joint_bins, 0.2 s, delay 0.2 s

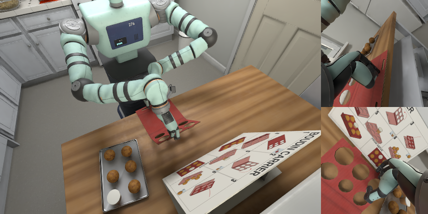R joints 78 28 -48 76 72 -101 84, 642 -56 100, -9 0 -100, 100 0 -9, 30, tips 13 9 91, 13 67 90, 5 36 63. L joints 85 37 -99 121 21 -66 99, 421 -50 13, 31 -15 -94, -55 78 -30, 0, tips 18 -37 67, 15 -40 104, 6 -36 62. Torso joints 185. Base. Camera 890 -211 629, -56 27 -78, 49 87 -5

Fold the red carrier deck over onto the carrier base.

128 118 125 101 116 152 110 87 128 128 128 128 128 128 128 128 128 128 128 128 128 128 128 128 0 128 128 128 128 128 128 128 128 128 128 128 128 128
